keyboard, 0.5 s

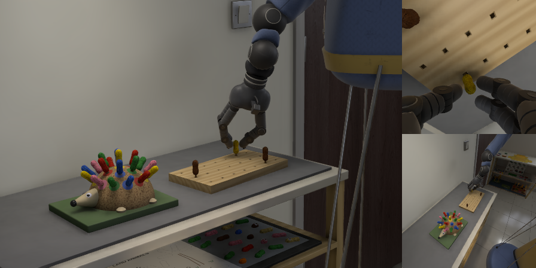R 84 482 1804, -26 93 26, -96 -24 -12, 18, tips 0 -21 177, 15 20 178, -15 20 178. Base. Camera 1357, -1 25 97, 100 3 0

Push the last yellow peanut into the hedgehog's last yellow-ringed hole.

> f1 x18 thumb 0 10 -2 index 0 -19 -6
